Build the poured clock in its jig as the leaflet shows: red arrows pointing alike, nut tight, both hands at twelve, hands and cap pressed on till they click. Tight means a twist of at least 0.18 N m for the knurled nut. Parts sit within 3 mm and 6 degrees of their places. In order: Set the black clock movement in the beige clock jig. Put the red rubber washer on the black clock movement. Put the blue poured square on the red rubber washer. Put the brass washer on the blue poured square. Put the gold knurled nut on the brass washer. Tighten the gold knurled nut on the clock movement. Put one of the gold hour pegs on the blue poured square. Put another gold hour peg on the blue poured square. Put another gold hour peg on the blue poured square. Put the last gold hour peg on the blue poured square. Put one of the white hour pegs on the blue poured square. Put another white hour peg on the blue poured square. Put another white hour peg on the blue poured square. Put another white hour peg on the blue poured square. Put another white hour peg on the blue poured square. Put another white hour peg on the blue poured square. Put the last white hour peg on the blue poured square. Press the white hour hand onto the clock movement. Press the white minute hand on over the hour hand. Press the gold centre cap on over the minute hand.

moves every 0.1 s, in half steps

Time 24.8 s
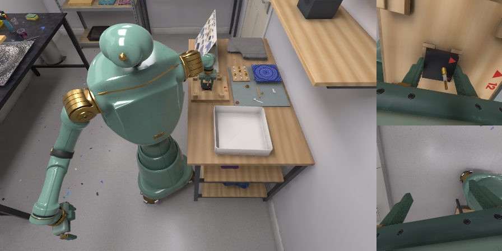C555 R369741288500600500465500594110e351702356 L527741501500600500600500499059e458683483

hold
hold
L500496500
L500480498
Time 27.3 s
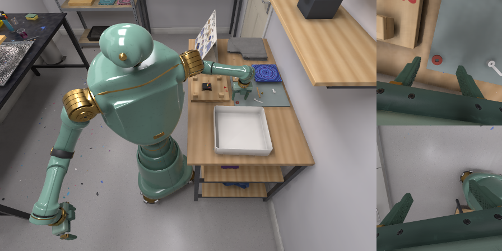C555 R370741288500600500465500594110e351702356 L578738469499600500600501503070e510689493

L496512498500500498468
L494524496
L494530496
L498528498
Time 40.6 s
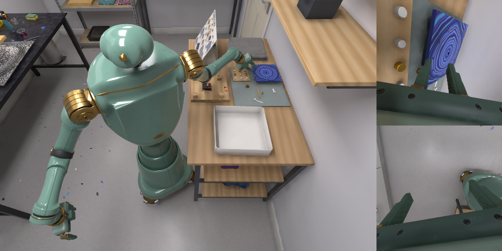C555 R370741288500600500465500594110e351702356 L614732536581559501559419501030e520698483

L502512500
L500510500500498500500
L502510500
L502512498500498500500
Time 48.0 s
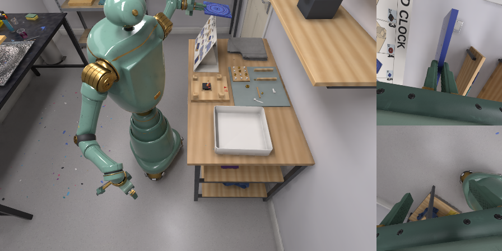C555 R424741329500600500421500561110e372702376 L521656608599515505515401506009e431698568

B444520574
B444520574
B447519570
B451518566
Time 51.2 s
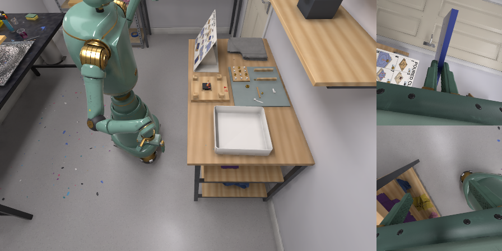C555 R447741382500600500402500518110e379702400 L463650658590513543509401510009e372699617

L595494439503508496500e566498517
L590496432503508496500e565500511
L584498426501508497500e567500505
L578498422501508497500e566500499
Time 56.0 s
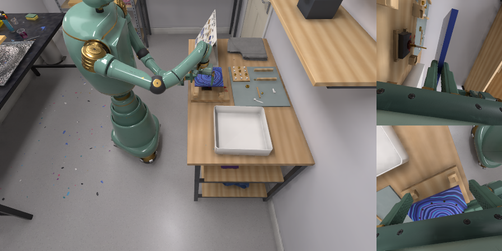C555 R518702474500600500402500522110e459667430 L511717501600499501499400500009e414714561

R556500588 L499538503
R544508572 L500524500
R527520542499500498500 L496510497501502497500
R511526519
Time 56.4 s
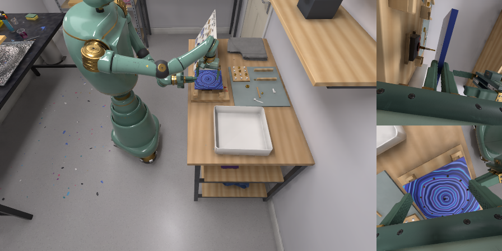C555 R526705486499600500403499523110e463660451 L511722501600499501499400500009e414714560

R503520507
R502508504 L500498500500500500500
hold
hold
hold
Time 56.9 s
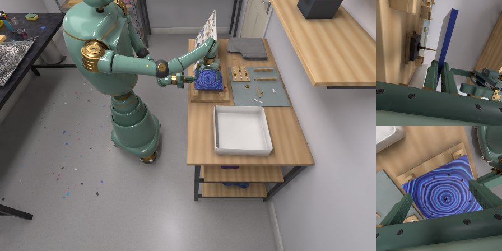C555 R526707487500600500403500523110e463661452 L511722501600499501499400500009e414714560

hold
R497500499
L497498499
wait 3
L501498502
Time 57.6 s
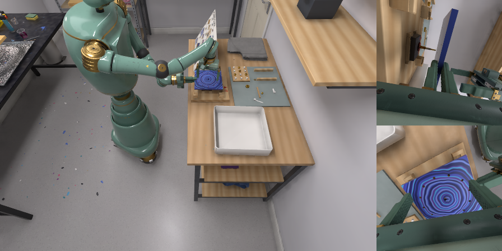C555 R526707487500600500403500523110e463661452 L511722501600499501499400500009e414714560

L504502503499498498500
L505504506
L505504506499498498500
L504506505501498497500
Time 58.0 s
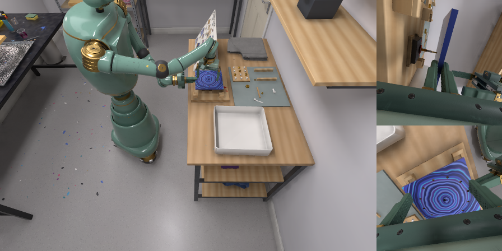C555 R526707487500600500403500523110e463661452 L512723502600499502499400500009e415714560

L501508502501498497500
L498510501
L500498500500500500500
L498496501
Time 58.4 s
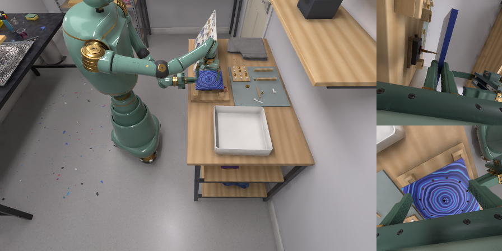C555 R526707487500600500403500523110e463661452 L513724502600498502498400500009e415713559

hold
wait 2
L500498500500500500500
hold
L500498500499500503500
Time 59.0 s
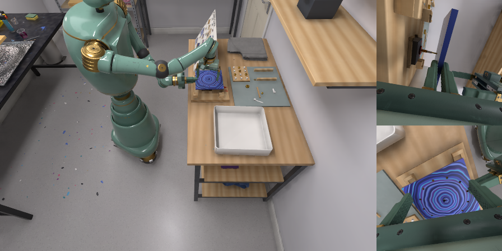C555 R526707487500600500403500523110e463661452 L512724502600498502498400500009e415713560

L497496499500500504500
L497500499
L500506500
L500510500
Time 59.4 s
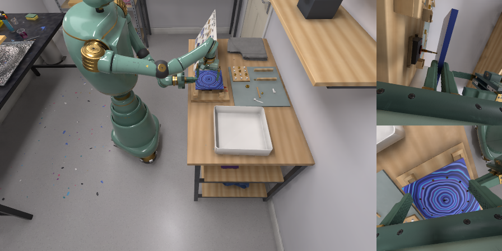C555 R526707487500600500403500523110e463661452 L512724502600499502499400500009e415713559

L500498500
hold
hold
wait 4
L500498500
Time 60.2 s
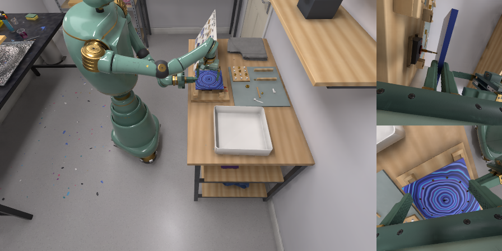C555 R526707487500600500403500523110e463661452 L512724502600500502500400500009e415713559

L500500500498498501500
L498504501
L498508501500500500500
L499512503
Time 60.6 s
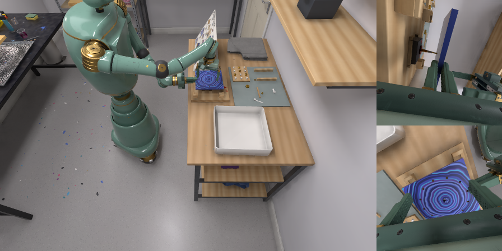C555 R526707487500600500403500523110e463661452 L512724502600498503498400501009e415713559

L500498500499500503500
hold
hold
hold
hold
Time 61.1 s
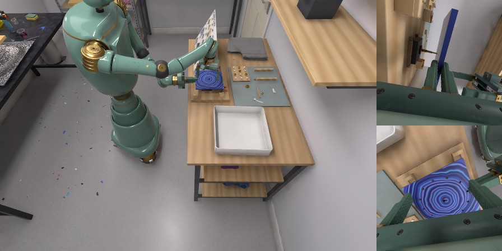C555 R526707487500600500403500523110e463661452 L512724502600500503500400501009e415713559

hold
L498498501
L498498501503500501500
L498500501
L498504501
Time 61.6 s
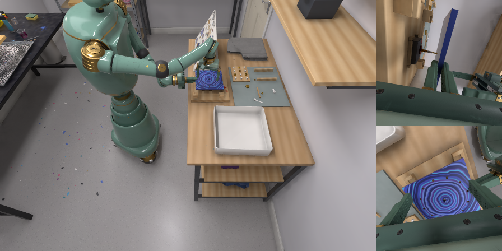C555 R526707487500600500403500523110e463661452 L512724502600500503500400500009e415714559

L498508501
L498512501
L500498500501500502500
hold
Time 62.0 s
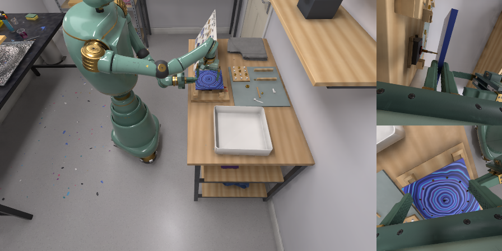C555 R526707487500600500403500523110e463661452 L512724502600499503499400500009e415713559

hold
hold
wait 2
L498498501499500503500
hold
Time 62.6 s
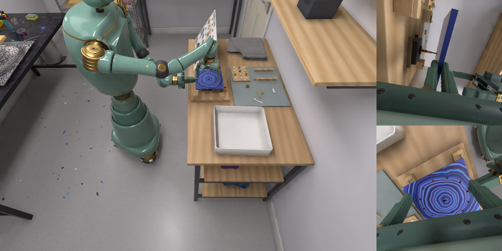C555 R526707487500600500403500523110e463661452 L512724502600500503500400500009e415714559

hold
L498504501
L498508501
L498512501
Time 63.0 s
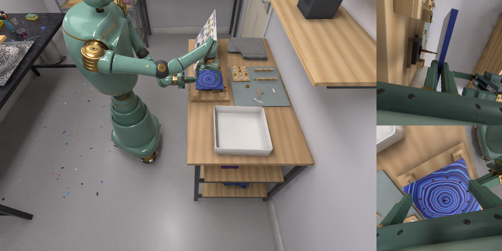C555 R526707487500600500403500523110e463661452 L512724502600499503499400500009e415714559

L500498500499500503500
hold
hold
hold
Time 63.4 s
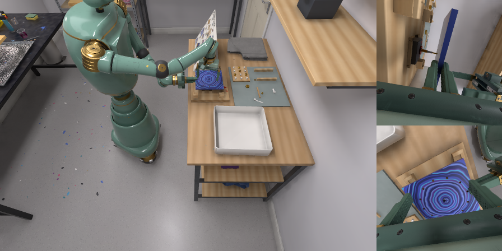C555 R526707487500600500403500523110e463661452 L512724503600500503500400501009e414714559

hold
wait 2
L498498501
L497496499
L495496498
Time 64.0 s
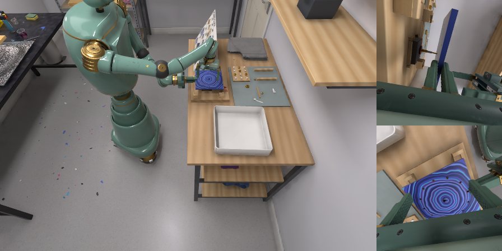C555 R526707487500600500403500523110e463661452 L512724502600501503501400501009e414714559

L492498497500498500500
L495502498
L497506499
L498508501
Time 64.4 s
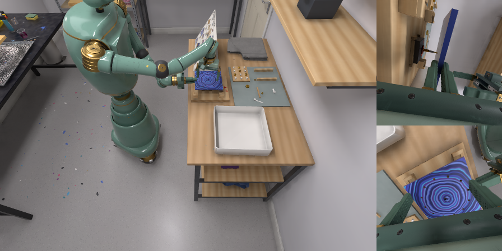C555 R526707487500600500403500523110e463661452 L511725502600501503501400500009e414714559

L498508501
L498508501
L498506501
L500508500
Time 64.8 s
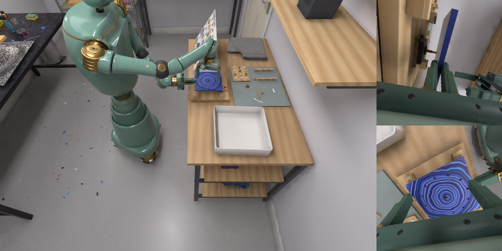C555 R526707487500600500403500523110e463661452 L511727502600501503501400501009e414714558

L500508500
L498506501
L498508501
L498510501
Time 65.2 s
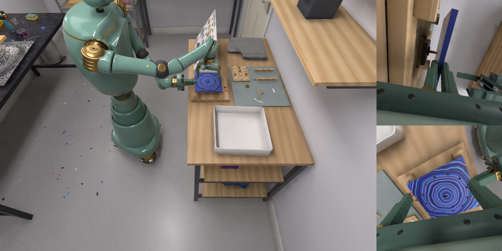C555 R526707487500600500403500523110e463661452 L511729502600501503501400501009e414714558

L499508498
L499506498
L498504501
L498502501
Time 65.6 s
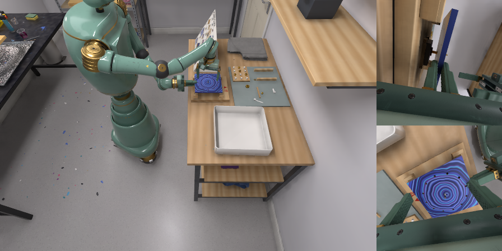C555 R526707487500600500403500523110e463661452 L511731502600501503501400501009e414714557

hold
hold
hold
L500498500501502497500
L501500502500502496500
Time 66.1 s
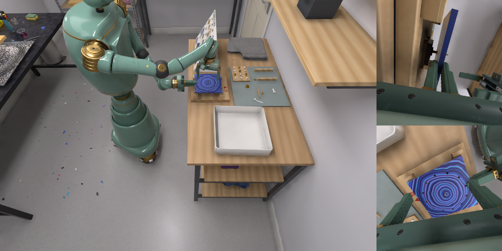C555 R526707487500600500403500523110e463661452 L511731502600500503500400500009e414713558

L500502504
L499506503
L498506501501500497500
L500506500
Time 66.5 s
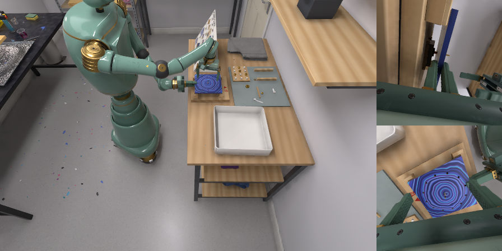C555 R526707487500600500403500523110e463661452 L511733503600499502499400500009e414713558

L500506500
L498508501
L498508501
L498510501
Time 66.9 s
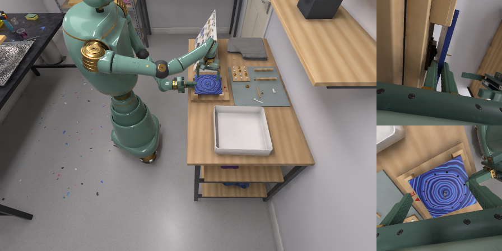C555 R526707487500600500403500523110e463661452 L512734502600499502499400499009e415713557

L500498500499500498500
L498498501498500501500
hold
L498500501
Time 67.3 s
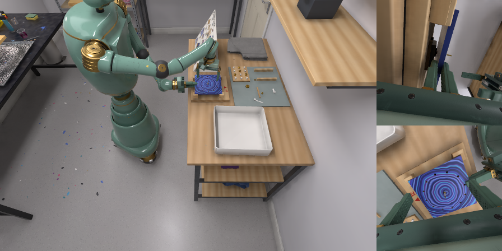C555 R526707487500600500403500523110e463661452 L512734502600499502499400499009e415713557

hold
hold
hold
L498498501
L498494501
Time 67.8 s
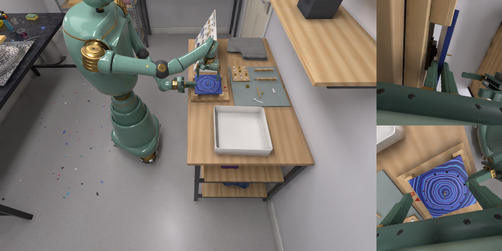C555 R526707487500600500403500523110e463661452 L512734502600499502499400499009e415713557

L500494500496498500500
L499494498497496499500
L499498498
L499500498499498498500
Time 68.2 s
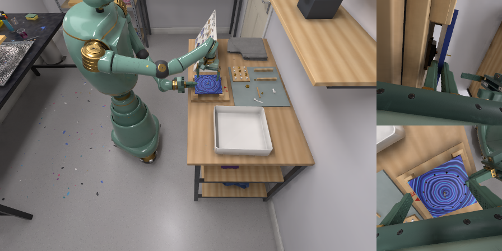C555 R526707487500600500403500523110e463661452 L512734502600499504499400500009e414713556

L500502500
L498504501
L498506501498500501500
L498508501
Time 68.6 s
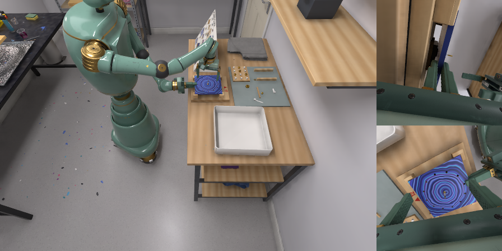C555 R526707487500600500403500523110e463661452 L511735502600499504499400501009e415713556

hold
hold
L500504500500500500515
L500502500500500500507
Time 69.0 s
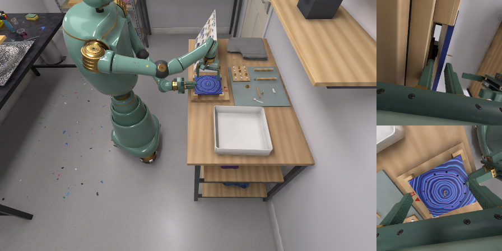C555 R526707487500600500403500523110e463661452 L511735502600499504499400500022e415713555

L498498501
L485498501
L469498500
L455496499
